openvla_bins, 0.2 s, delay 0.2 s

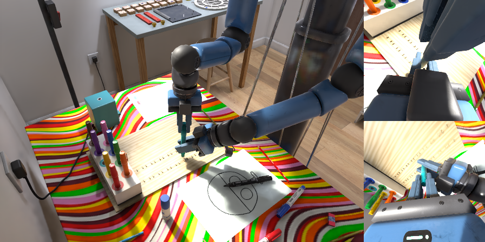R 6 20 820, -1 81 59, 100 -2 4, 14. L -2 83 877, -79 26 55, 29 -63 72, 19. Base. Camera 711, 0 -74 -67

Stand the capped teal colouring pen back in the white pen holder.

128 129 127 145 131 123 0 128 128 128 128 128 128 1 128 128 128
